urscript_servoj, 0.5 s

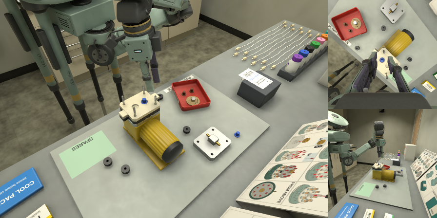R joints -35 119 58 100 62 115 73, 606 -144 223, 13 8 -99, 51 -86 0, 28. Torso joints 600. Base. Camera 879 -473 574, -38 56 -74, 81 58 2
servoj([-0.6151, 2.0766, 1.0070, 1.7425, 1.0871, 2.0128, 1.2675])
rq_move(196)
set_torso([0.600])
set_base([0.000, 0.000, 0.0000])

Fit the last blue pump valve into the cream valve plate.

servoj([-0.6580, 1.9812, 1.1844, 1.5210, 1.2473, 1.9465, 1.6569])
